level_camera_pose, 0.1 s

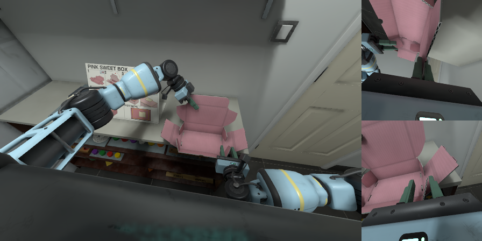R 209 515 280, 16 34 93, 99 0 -17, 36. L 74 412 453, 63 75 -20, 16 12 98, 3. Base. Head 9 49. Camera 1418, 0 75 66, 100 0 0
R552629320516534593599500483036 L519603363563575480516512598003 B500500500 E500500

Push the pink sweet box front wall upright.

R553632328516532593599500483036 L519603363563575480516512598000
